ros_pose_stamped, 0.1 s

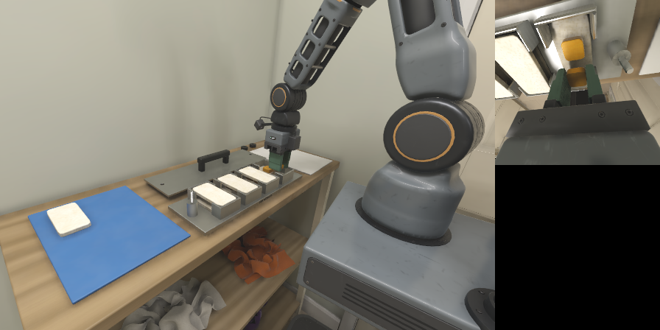R 366 -92 915, 1 0 -100, -12 -99 0, 27. Base. Camera 110 482 1164, 49 -78 -38, -83 -56 7
pose: {position: {x: 0.3662, y: -0.0925, z: 0.9154}, orientation: {x: -0.998, y: 0.058, z: -0.003, w: 0.001}}
gripper: {position: 0.0266}
base: {forward: 0.0000, left: 0.0000, turn_left: 0.000}

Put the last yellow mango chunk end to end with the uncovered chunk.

pose: {position: {x: 0.3662, y: -0.0926, z: 0.9004}, orientation: {x: -0.998, y: 0.058, z: -0.003, w: 0.001}}
gripper: {position: 0.0257}
